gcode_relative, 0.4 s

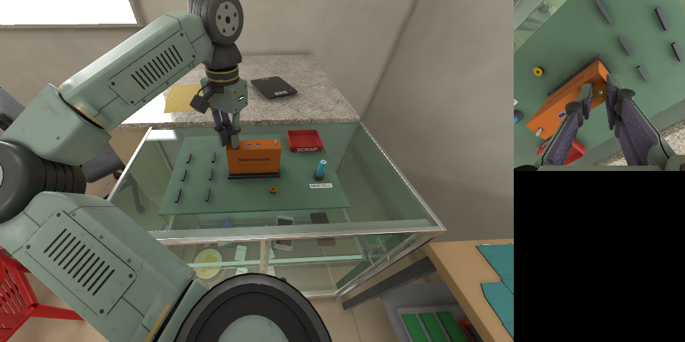R 632 46 137, 1 0 -100, 60 80 1, 17. Base. Head -3 47. Camera 236 -4 433, 69 -3 -73, -5 -100 0

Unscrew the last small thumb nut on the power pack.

G91 G1 X-0.4 Y-0.3 Z-0.4 A0.0 B0.0 C19.5 S0.0
